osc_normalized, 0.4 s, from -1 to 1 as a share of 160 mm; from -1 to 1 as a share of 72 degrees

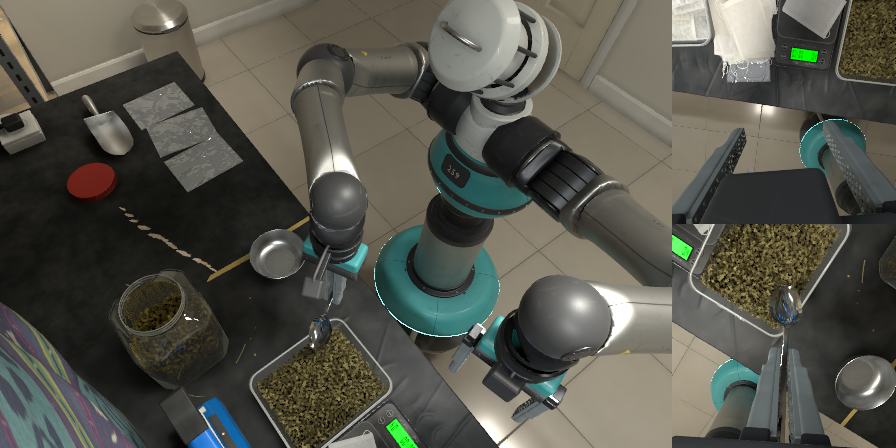R 431 88 150, 6 3 -100, 50 -87 0, 6. L 364 333 225, 0 0 -100, 25 -97 0, 80. Camera 606 348 822, -32 -45 -83, -82 57 0

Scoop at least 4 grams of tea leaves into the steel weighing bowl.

[0.002, 0.229, -0.027, -0.022, 0.033, 0.033, 1.00, 0.000, 0.000, 0.000, 0.000, 0.000, 0.000, -1.00]
